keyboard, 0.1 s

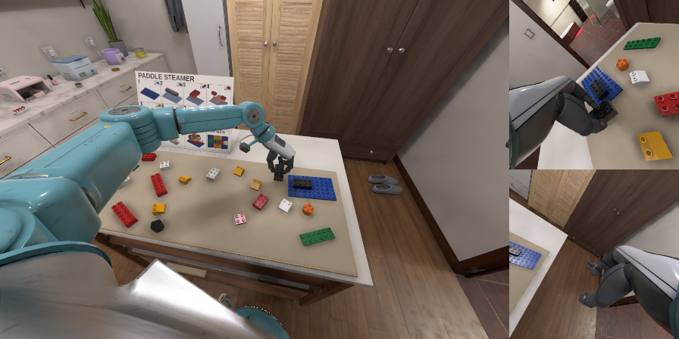R 374 152 174, 0 100 0, 45 0 89, 27, tips 15 18 124, 16 76 125, 6 44 74. L 87 435 405, -1 100 0, -99 -1 15, 14, tips 15 -26 124, 16 -66 126, 7 -43 69. Base. Head 27 47. Camera 497, 0 73 68, 100 0 0

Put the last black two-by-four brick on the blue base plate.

L> d11 r4 s3 q7 x14 index 0 1 -1
